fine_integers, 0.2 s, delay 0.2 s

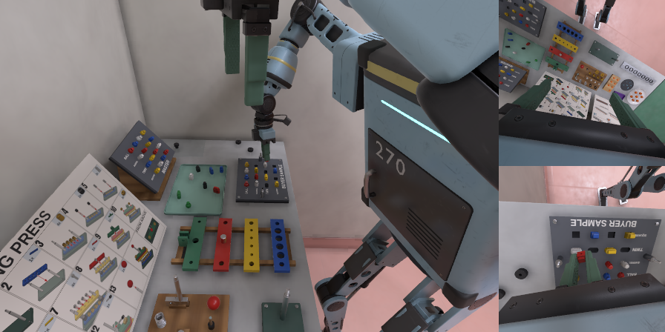R 225 -486 67, -8 14 -99, 0 99 14, 15. L 432 -13 523, 0 0 -100, 0 100 0, 110. Base. Camera 511 327 632, -21 -78 -58, -97 25 2
22456,-48579,6674,87,-30557,-2101,1472,43231,-1274,52318,-36,31387,-8,11000,0,0,0

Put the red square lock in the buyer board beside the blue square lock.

18947,-48698,5192,-3443,-29940,-2373,0,43226,-1265,52339,-38,31382,-7,11000,0,3,0
